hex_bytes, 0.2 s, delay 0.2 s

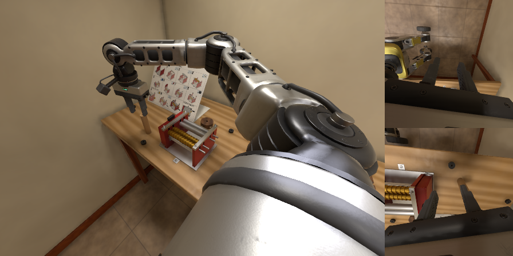R -215 293 426, -2 100 5, -95 -4 32, 47. L -385 59 -59, 0 100 0, -67 0 74, 37. Base. Head -52 42. Camera 1326, 0 67 74, 100 0 0

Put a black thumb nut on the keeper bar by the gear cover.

80080080080080080092F800800800800800800AA5AB7800803800800
